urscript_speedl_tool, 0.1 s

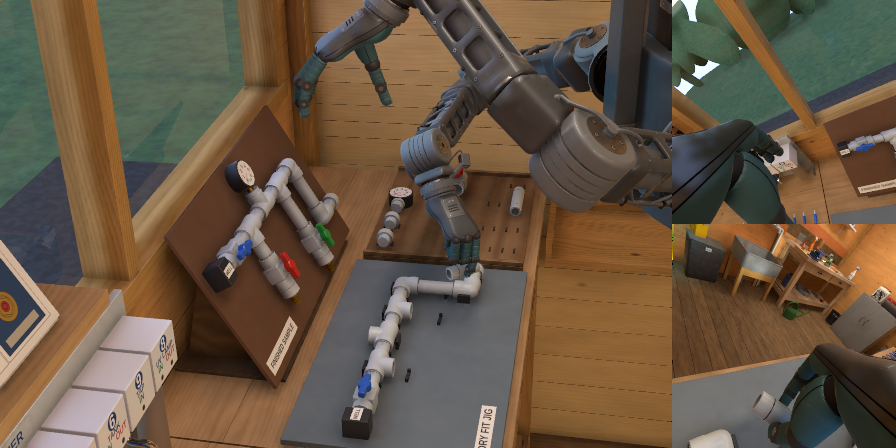R 184 997 1666, 0 100 0, 42 0 -91, 9, tips 16 30 124, 16 64 125, 7 44 63, -10 42 56. L -15 554 1398, 0 100 0, 100 0 10, 96, tips 15 12 123, 21 -106 124, 4 -106 125, -13 -107 122. Base. Camera 1107, -2 47 88, 100 5 0

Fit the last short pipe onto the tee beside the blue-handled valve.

speedl(in_tool([-0.165, 0.168, 0.002, 0.04, -0.01, 0.61]), a=5) # right
rq_move(255) # right
set_thumb([0.000, 0.000, 0.000]) # right
set_index([0.000, 0.000, 0.000]) # right
set_middle([0.000, 0.000, 0.000]) # right
set_ring([0.000, 0.000, 0.000]) # right
speedl(in_tool([0.000, 0.000, 0.000, 0.00, 0.00, 0.00]), a=5) # left
rq_move(0) # left
set_thumb([0.000, 0.000, 0.000]) # left
set_index([0.000, 0.000, 0.000]) # left
set_middle([0.000, 0.000, 0.000]) # left
set_ring([0.000, 0.000, 0.000]) # left
set_base([0.000, 0.000, 0.00])
